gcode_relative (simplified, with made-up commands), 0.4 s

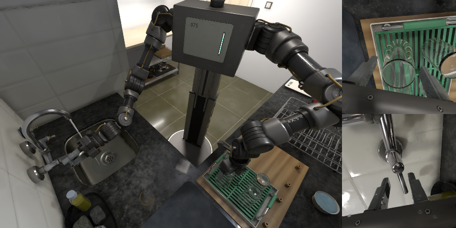R 797 -309 1015, 95 -27 -15, -16 1 -99, 36. L 487 307 963, 0 0 -100, -79 62 0, 82. Base. Camera 876 198 1637, -63 -31 -72, -46 89 3

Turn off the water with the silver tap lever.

T1 G91 G1 X-0.4 Y-0.9 Z10.2 A6.8 B-2.7 C-0.2 S35.5
